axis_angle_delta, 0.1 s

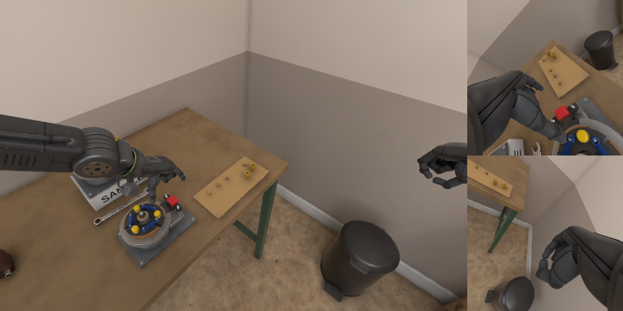R 420 -428 191, 0 0 -100, 95 31 0, 0, tips 15 32 90, 16 47 92, 5 37 62, -8 34 55, -18 33 50. L 480 149 111, -2 -2 -100, -72 69 0, 56, tips 13 7 104, 12 -86 105, 5 -36 63, -8 -34 55, -18 -33 49. Base. Camera 136 -4 541, 73 -2 -68, -3 -100 0

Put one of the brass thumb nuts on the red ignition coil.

right position: 0.0 0.0 0.0; thumb: 0.0 0.0 0.0; index: 0.0 0.0 0.0; middle: 0.0 0.0 0.0; little: 0.0 0.0 0.0
left position: 0.0 0.0 0.0; gripper: 6.0; thumb: 0.0 0.4 -0.1; index: 0.0 -0.3 -0.1; middle: 0.0 0.0 0.0; little: 0.0 0.0 0.0
base: 0.0 0.0 0.0
